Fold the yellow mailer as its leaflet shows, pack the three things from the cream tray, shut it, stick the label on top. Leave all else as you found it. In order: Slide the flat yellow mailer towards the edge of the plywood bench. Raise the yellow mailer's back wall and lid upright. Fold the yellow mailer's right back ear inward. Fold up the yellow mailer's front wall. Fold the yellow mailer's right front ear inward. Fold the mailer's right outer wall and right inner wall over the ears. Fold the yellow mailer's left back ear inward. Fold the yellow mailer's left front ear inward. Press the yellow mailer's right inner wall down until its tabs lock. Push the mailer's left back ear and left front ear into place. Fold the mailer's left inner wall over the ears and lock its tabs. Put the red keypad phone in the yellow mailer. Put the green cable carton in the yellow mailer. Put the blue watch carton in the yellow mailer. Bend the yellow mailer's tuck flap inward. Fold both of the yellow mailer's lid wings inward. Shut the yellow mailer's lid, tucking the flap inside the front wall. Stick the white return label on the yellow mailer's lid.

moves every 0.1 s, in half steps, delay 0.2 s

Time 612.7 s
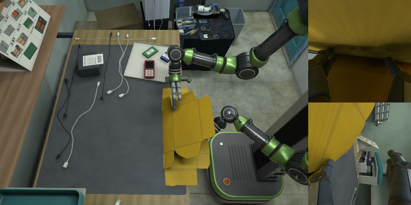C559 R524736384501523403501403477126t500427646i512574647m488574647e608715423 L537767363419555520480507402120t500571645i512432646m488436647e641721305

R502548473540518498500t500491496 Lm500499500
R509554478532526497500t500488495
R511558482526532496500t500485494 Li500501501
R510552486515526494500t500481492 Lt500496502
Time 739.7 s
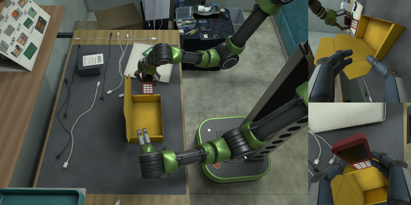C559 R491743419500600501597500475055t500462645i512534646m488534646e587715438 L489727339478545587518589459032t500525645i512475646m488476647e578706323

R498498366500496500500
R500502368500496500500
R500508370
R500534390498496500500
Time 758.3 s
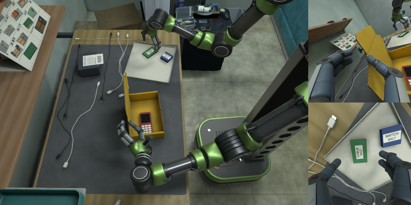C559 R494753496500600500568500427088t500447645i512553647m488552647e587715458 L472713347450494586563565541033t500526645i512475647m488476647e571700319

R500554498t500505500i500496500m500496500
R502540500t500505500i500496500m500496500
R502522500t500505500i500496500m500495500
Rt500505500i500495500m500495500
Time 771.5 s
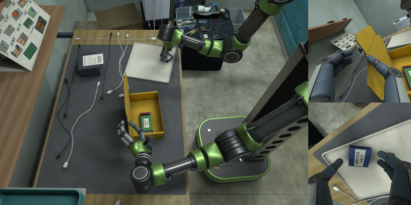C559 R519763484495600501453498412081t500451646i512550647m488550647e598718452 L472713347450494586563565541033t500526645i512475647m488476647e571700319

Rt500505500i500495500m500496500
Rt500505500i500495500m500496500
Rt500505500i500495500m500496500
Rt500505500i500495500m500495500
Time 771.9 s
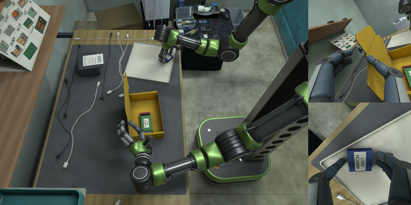C559 R519766485498600498443498418071t500457645i512545647m488546647e594717453 L472713347450494586563565541033t500526645i512475647m488476647e571700319

Rt500505500i500495500m500495500
Rt500505500i500495500m500495500
Rt500505500i500495500m500495500
Rt500505500i500495500m500495500
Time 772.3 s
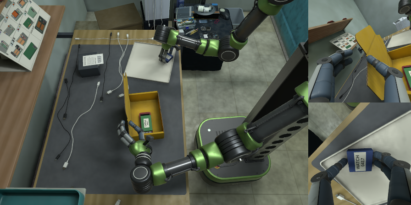C559 R519766485499600498443498418060t500463646i512539647m488541647e594717453 L472713347450494586563565541033t500526645i512475647m488476647e571700319

Rt500500499i500500499m500495500
Rt500499500m500495500
Rt500503499i500498499m500498499
Rt500508499i500495500m500497499
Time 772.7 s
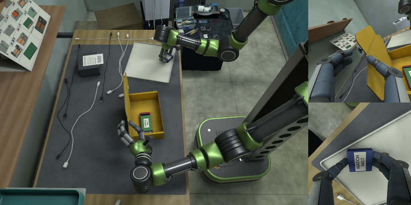C559 R519766485499600498443498418054t500465646i512537647m488536647e594717453 L472713347450494586563565541033t500526645i512475647m488476647e571700319

Rt500512498i500493500m500495499
R502492500498494500500m500494499
R502478502496482502500i500492499m500493499
R498458502494470502500t500508499
R496438500496460502500
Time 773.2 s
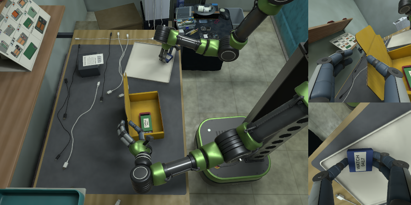C559 R519766484499600498443498418052t500467645i512537647m488536647e594717453 L472713347450494586563565541033t500526645i512475647m488476647e571700319

R490424495500456502500
R487420485502452502500
R482430469502452502500
R479446451502450500500
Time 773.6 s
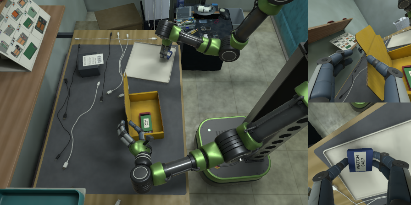C559 R518757484498600495461495408052t500467645i512536647m488535647e595718453 L472713347450494586563565541033t500526645i512475647m488476647e571700319

R476464435500452500500
R476478425500452500500
R475486419500452502500
R477490417500452502500
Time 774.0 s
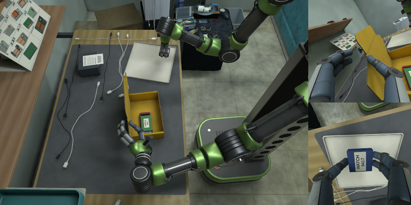C559 R514747477499600496489496401052t500467645i512536646m488535647e595718451 L472713347450494586563565541033t500526645i512475647m488476647e571700319

R477490417500452502500
R477492419500452502500
R475490419500452502500
R475490419500452502500
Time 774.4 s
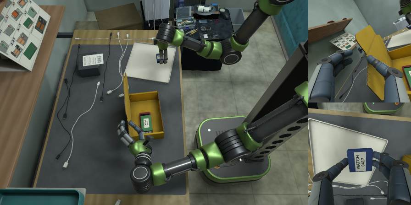C559 R510745463500600496518496402052t500467645i512536646m488535647e595718448 L472713347450494586563565541033t500526645i512475647m488476647e571700319

R475490419502452502500
R477492419502452502500
R475492419500450502500
R475492419500450500500
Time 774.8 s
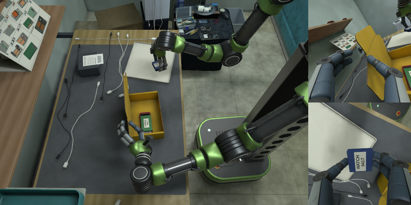C559 R505744450500600497545498411052t500467645i512536646m488535647e594718445 L472713347450494586563565541033t500526645i512475647m488476647e571700319

R473492421500452500500
R473494421500452502500
R473494421500452502500
R471496422500452502500
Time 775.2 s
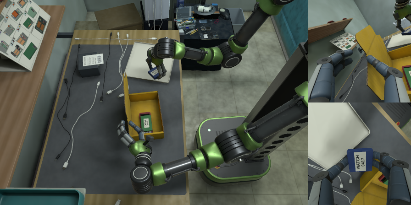C559 R501743436501600498569498428052t500467645i512536646m488535647e592717442 L472713347450494586563565541033t500526645i512475647m488476647e571700319

R471496422500452502500
R471498422500452502500
R469498422500452502500 L500498506498502500500
R469500422500452500500 L499496516498504500500
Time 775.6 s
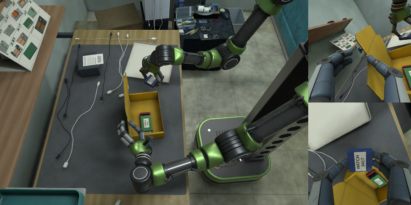C559 R496742422501600499587499450052t500467645i512536646m488535647e588715438 L472713347450494586563565541033t500526645i512475647m488476647e571700319

R470502424500452500500 L497496524498506500500
R472512426500450502500 L498496530498506498500
R476528437500456502500 L498498532496506498500
R483550455500466502500 L498498534496506498500
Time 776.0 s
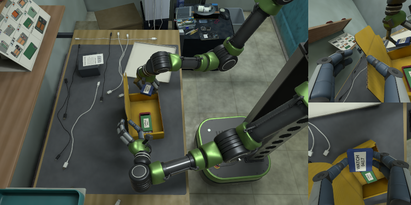C559 R490743408501600500597499477052t500467645i512536646m488535647e584713434 L472713349451494587564566540033t500526645i512475647m488476647e570699319

R490566473498478502500 L498498532496506500500
R497578488 L498498532498506498500
R502578498 L498496534498506498500
R502570502 L498496534498508498500
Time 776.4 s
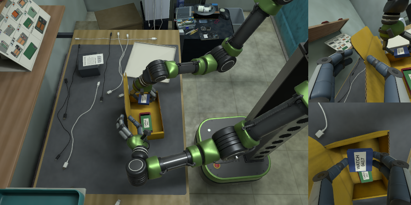C559 R486750399500600501600500499052t500467645i512536646m488535647e582712432 L471713354455497589566566536033t500526645i512475647m488476647e568698321

R502556502500500500500 L500498526
R502542502 L501498516498504500500
R502526502
R502512502
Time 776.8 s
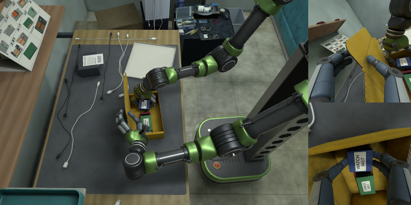C559 R486762399500600500600500501052t500467645i512536646m488535647e583713433 L470713359458498591568566533033t500526645i512475647m488476647e566696323

R502504502
hold
hold
hold
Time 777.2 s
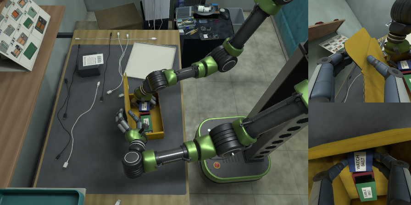C559 R486766399500600500600500501052t500467645i512536646m488535647e583713433 L470713360459499591568566532033t500526645i512475647m488476647e566696323

R502504500 L502498500493498514500
R502512500 L502498500488496529500
R502516500 L502500500482494539500
R504518502 L502498500480494541500
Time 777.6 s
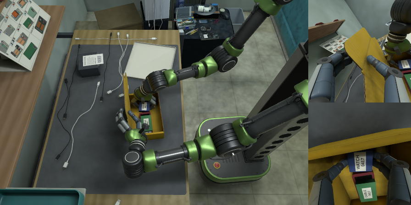C559 R486766399500600500600500501052t500467645i512536646m488535646e583713433 L470713360458499591565569531033t500526645i512475647m488476647e566696323

L504498498478494541500
L506498498478494541500
L508498498478494541500
R504518502 L510498497478494541500i500501500
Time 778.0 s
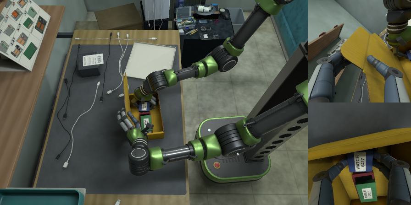C559 R486767399500600500600500501052t500467645i512536646m488535646e583712433 L471713360456499590545586524034t500526645i512475647m488476647e571701325

L512498497478492541500
L512500497478492543500t500498500
L510500495476492543500i500502499
L508500496476492543500
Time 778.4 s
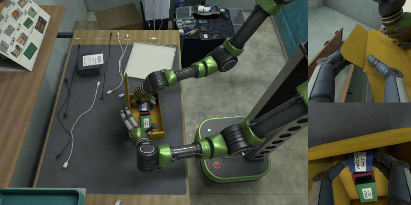C559 R486767399500600500600500501052t500467645i512536646m488536646e583712433 L473713359453499588523596514035t500527646i512474647m488476647e577705326

R504518502 L508500496474492544500t500497500i500503499
L510500495474492544500
L512502495475492546500
L512504495475492546500
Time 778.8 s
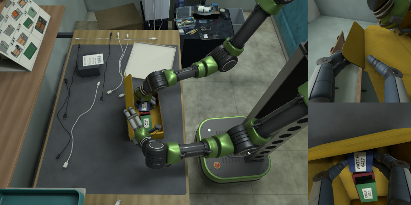C559 R486767399500600500600500501052t500467645i512536646m488536646e583712433 L474713359450499587499600501034t500526646i512475647m488476647e584710328

L512508495475492546500
L512512495474492544500
L510516495474494544500t500501500
L510522497474496542500
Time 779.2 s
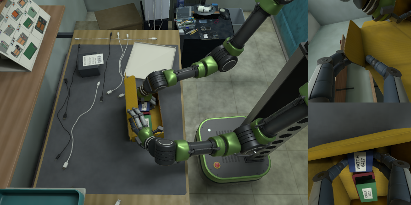C559 R486767399500600500600500501052t500467645i512536646m488536646e583712433 L476714358447498585475596486030t500523645i512475647m488476647e592714331

L510534497476498537500t500504501
L508546498478498531500t500506501
L504556498482498527500t500508502i500505499
L496558498485498523500t500509501i500506498
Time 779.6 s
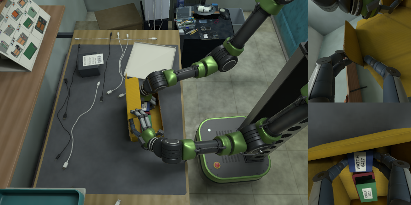C559 R486767399500600500600500501052t500467645i512536646m488536646e583712433 L478717358446498584454584473029t500520644i512473647m488476647e599716332

L494546498489500517500t500510502i500507498
L494530500t500510502i500508498
L496516500496500504500t500509502i500508498
Lt500507501i500509498
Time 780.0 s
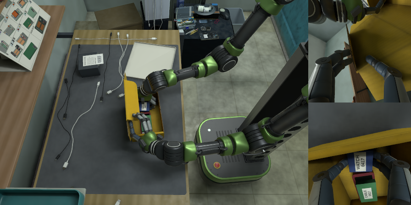C559 R486767399500600500600500501052t500467645i512536646m488536646e583712433 L478725357446498584444575466033t500524645i512472647m488476647e602717333

hold
L500502500i500508498
L504486502506500492500
L506470502509500485500t500503501i500507498
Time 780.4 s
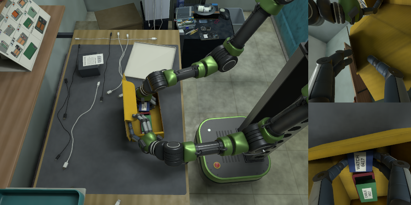C559 R486767399500600500600500501052t500467645i512536646m488536646e583712433 L478726357446498584443574465035t500528646i512475647m488476647e602717333

L506470502509500485500t500501500
Lt500497499i500503499m500503499
L502494500t500492497i500504499m500505498
Lt500489497i500506499m500508498
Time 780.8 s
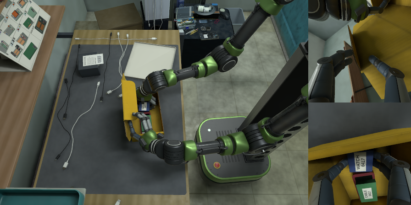C559 R486767399500600500600500501052t500467645i512537646m488536646e583712433 L479722358445498584448579468037t500531646i512477646m488476647e602717333

Lm500506499
Lt500501501i500499500m500495501
R504516502t500504499i500496500m500496500 L496490500504500494500t500509502i500493500m500489501
R504512502t500501500i500499500m500499500 L490472499509500483500i500492500m500489501
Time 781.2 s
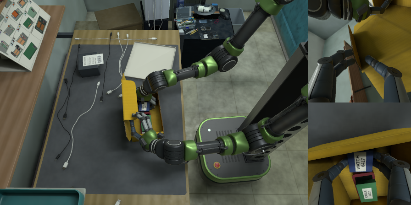C559 R486767399500600500600500501052t500467645i512537646m488536646e583712433 L479721357445498584449580469024t500520643i512477646m488483645e602717333

R504506502t500498500i500502500m500502500 L487460489515502477500i500494500
R504498502t500497500i500503500m500503500 L490460473515502475500
R506480502498500508500t500496500i500504500m500504500 L499470446
R508452502497500520500t500490500i500507500m500507500 L511476417500500498500i500501500
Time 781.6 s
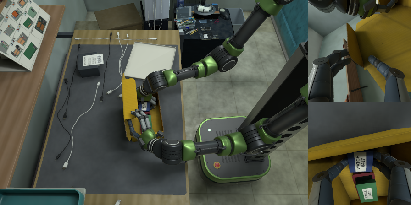C559 R486767399500600500600500501054t500466645i512538646m488537646e583712433 L477717356445498584456586473043t500529645i512468647m488472646e599716332

R510420501496500534500i500504501m500505501 L517484413489502513500t500501500i500503500
R510398501494500542500i500501501m500503501 L520492435477508521500
R513400515488502537500t500498501 L518502461469514526500
R516418539475502519500i500499500 L515508475465518526500
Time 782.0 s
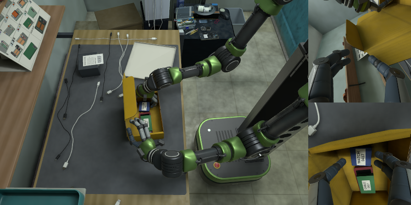C559 R486758399487599499599513501068t500457645i512543646m488543646e588715435 L478713343446499584457586473043t500530645i512469647m488471646e597715328

R514434563462502504500 L511512481463518526500
R506442576456502497500 L511510481463518526500
R499442578454502495500 L513510481463516526500
R493442579454500495500 L515508481463516526500
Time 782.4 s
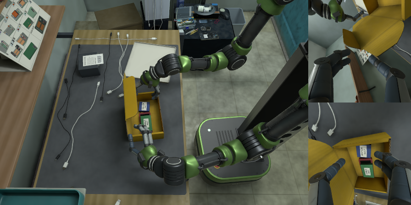C559 R488744405476596484597524497069t500456646i512542646m488543647e597718440 L481715339454509589441572462042t500530645i512470647m488471646e596715326

R490442577454500495500 L515508481463516526500
R488442577454500495500 L513510479463518526500
R484442577454502495500 L509510479463518526500
R480444575454502495500 L507512480463518526500
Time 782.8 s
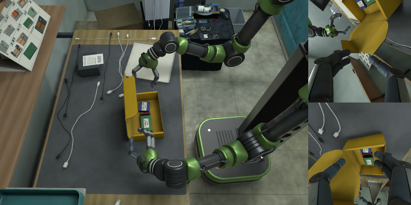C559 R487734417479588458598519490069t500456646i512542646m488543647e597718446 L483717335461522589427552455042t500530645i512470647m488471646e596714325

R466452564454502495500 L501512482463518526500
R447464545454500495500 L495514484463516526500
R425478526454502495500 L487512489463516526500
R414490509454502495500 L484512493463516526500
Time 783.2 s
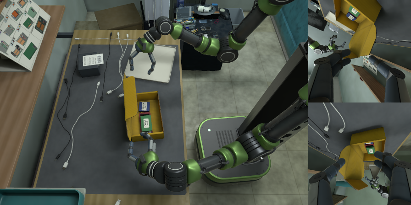C559 R482725429481574436598512485069t500456646i512542646m488543647e592717451 L484719332466535587416530455042t500530645i512470647m488471646e595714324

R426496500462502496500 L480510497463518526500
R456498499 L478508499463518526500
L482506499471514522500
L492504498483508513500
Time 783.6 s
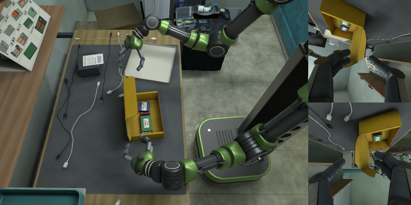C559 R469723430483556419598504483069t500456646i512542646m488543647e580712456 L480722330468549581409507460042t500530645i512470647m488471646e593713324

hold
hold
hold
hold
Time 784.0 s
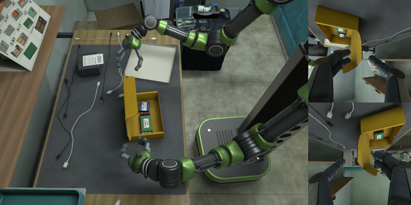C559 R468723430483555418598504482069t500456646i512542646m488543647e578711456 L478723330468555577407496464042t500530645i512470647m488471646e591712324

hold
R497510484t500504500i500496500m500496500 L493508514t500496500i500504500m500503500
R494520466500500498500i500495500m500495500 L486518529t500495500i500505500m500504500
R491528454t500504500i500495500m500495500 L480526541498502500500i500505500
R489530453t500505500i500495500m500495500 L480528543498502498500t500495500i500505500m500504500
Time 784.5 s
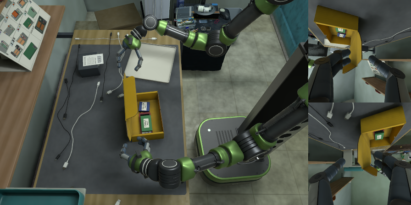C559 R468723430483555418598504482068t500457646i512542646m488542647e578711456 L478723330468555577407496464041t500530645i512471647m488472646e591712324

R492528458t500505500i500495500m500495500 L482526541t500495500i500505500m500504500
R494524464t500505500i500495500m500495500 L486522535t500495500i500505500m500504500
R496516472t500505500i500495500m500495500 L492516527t500495500i500505500m500504500
R499512478t500505500i500495500m500495500 L495512520t500495500i500505500m500504500
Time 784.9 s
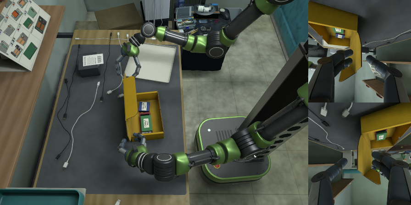C559 R466728422483555418598503482056t500463646i512536646m488536647e577711454 L474728337469555577406496465030t500523645i512477647m488476646e590712326

Rt500506500i500495500m500495500 Lt500495500i500505500m500504500
Rt500506500i500495500m500495500 Lt500495500i500505500m500504500
Rt500506500i500495500m500495500 Lt500495500i500505500m500504500
Rt500506500i500495500m500495500 Lt500495500i500505500m500504500
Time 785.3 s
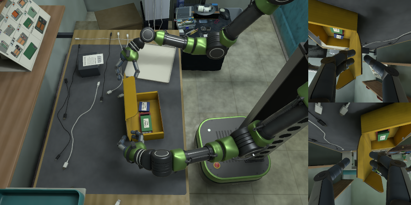C559 R465731418483555418598503482045t500468646i512530647m488531647e577711452 L473731341469556577406497465019t500518645i512483647m488481646e589712327

Rt500506500i500495500m500495500 Lt500495500i500505500m500504500
Rt500506500i500495500m500495500 Lt500495500i500505500m500504500
Rt500506500i500495500m500495500 Lt500495500i500505500m500504500
Rt500506500i500495500m500495500 Lt500495500i500506500m500504500
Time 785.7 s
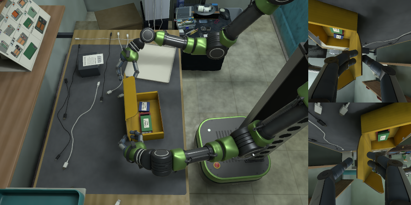C559 R465731418483555418598503482032t500476646i512525647m488525647e577711452 L473731341469556577406497465008t500512645i512488647m488485646e589712327

Rt500506500i500495500m500495500 Lt500501500i500501500m500504501
Rt500506500i500495500m500495500 Lm500504500
Rt500506500i500495500m500495500 Lt500498499i500503499m500500499
Rt500506500i500495500m500495500 Lt500487495i500510496m500505497
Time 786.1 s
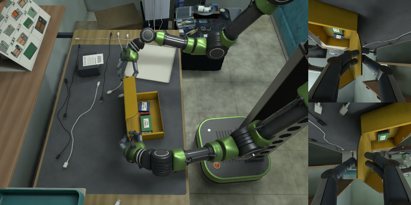C559 R465731418483555418598503482019t500483646i512519647m488520647e577711452 L473731341469556577406497465001t500509646i512491648m488489647e589712327

Rt500506500i500495500m500495500 Lt500479489i500517492m500512494
Rt500506500i500495500m500495500 Lt500474485i500521489m500518491
Rt500505500i500495500m500494500 Lt500476486i500522489
R504498500500504498500t500501499i500495500m500494500 L504498500500498500500
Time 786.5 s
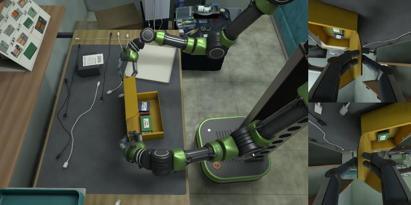C559 R465731418483555418598503482007t500490646i512513647m488514647e577711452 L473731341469556577406497465000t500507645i512492647m488490646e589712327

R514500499498516500500i500495500m500499500 L512498503500484502500
R524500497498530502500t500508497i500496499m500495498 L522498507500468504500
R532500494498540504500t500518492i500491496m500489495 L533500510502458504500
R536500492498544504500t500526485i500486492m500483491 L535500514502454506500
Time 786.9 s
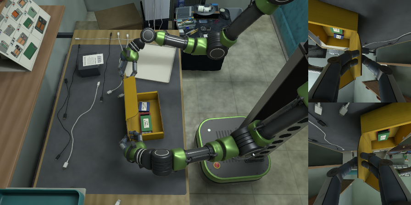C559 R465731418481555419598503479001t500491646i512509647m488510648e579712452 L473731342468556577407497463000t500506645i512492647m488491645e590713328

R535500490496544504500t500526484i500483491m500480490 L533500518502454506500
R533500486496544504500i500483491 L531500520502452506500
R531500482496544506500 L529500524504452506500
R531500478496544506500 L528500526504454506500
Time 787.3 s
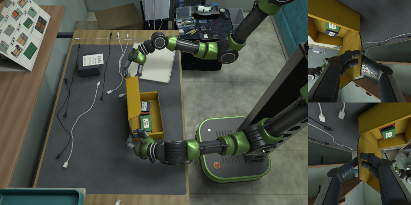C559 R470732417461554425590504456000t500494645i512508646m488510646e593717449 L478731343448554566420495441000t500507645i512493647m488491645e604718333

R529500476494544506500t500524486 L524500531504454506500
R527500474494544504500 L520500533504454506500
R522500473494544504500 L518502533504454508500
R520500471494544506500i500480490m500482491 L516502533504454508500t500477487i500522488m500515493
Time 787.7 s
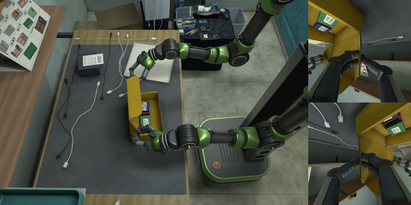C559 R475732415442551437575505434000t500495645i512509646m488508646e605720447 L482732346430552550439494421000t500506645i512493647m488492645e616720337

R518500469494546506500 L512500533504454508500
R516500467494546506500 L508500534504452506500
R512500467494544506500 L504500534504452506500
R510500469494542508500 L504502534505454510500
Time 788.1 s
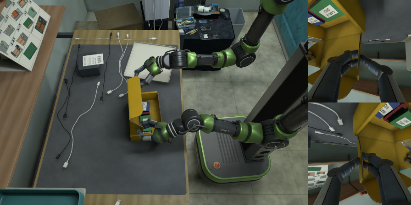C559 R478732412426548453555504417000t500495645i512510647m488508646e611720446 L485732350418548530463495407000t500506645i512492647m488493645e622721339

R517508477493534520500i500478489m500484492 L514508527503466522500
R527516488492522533500 L523516519500478534500t500478487i500525487
R534524496492510543500 L533526508496488542500
R536530500493502547500 L534530504495496546500
